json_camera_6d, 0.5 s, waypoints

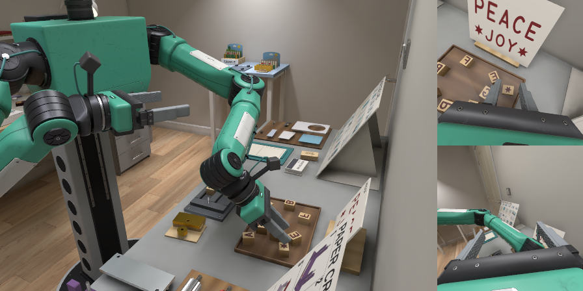R -98 -83 648, 83 -19 53, 56 33 -76, 110. L 148 195 755, 68 69 23, -12 42 -90, 38. Base. Camera 562, -3 -91 -41
{"right": {"position": [-0.098, -0.083, 0.648], "rotation": [0.029, -0.926, -0.376, 0.557, 0.327, -0.764], "gripper": 0.110}, "left": {"position": [0.148, 0.195, 0.755], "rotation": [0.722, -0.587, -0.367, -0.119, 0.417, -0.901], "gripper": 0.038}, "base": [0.000, 0.000, 0.000]}

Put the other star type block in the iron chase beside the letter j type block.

{"right": {"position": [-0.098, -0.083, 0.648], "rotation": [0.028, -0.927, -0.374, 0.557, 0.326, -0.764], "gripper": 0.110}, "left": {"position": [0.149, 0.209, 0.761], "rotation": [0.715, -0.597, -0.363, -0.118, 0.409, -0.905], "gripper": 0.038}, "base": [0.000, 0.000, 0.000]}
